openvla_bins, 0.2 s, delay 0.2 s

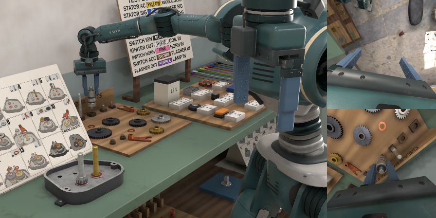R -268 -64 1765, 0 94 33, -94 12 -33, 29. L 136 -2 663, 0 94 33, 33 31 -89, 110. Base. Camera 635, 0 -94 -33

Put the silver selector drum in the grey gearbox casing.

143 137 96 128 128 128 0 128 128 128 128 128 128 255 128 128 128
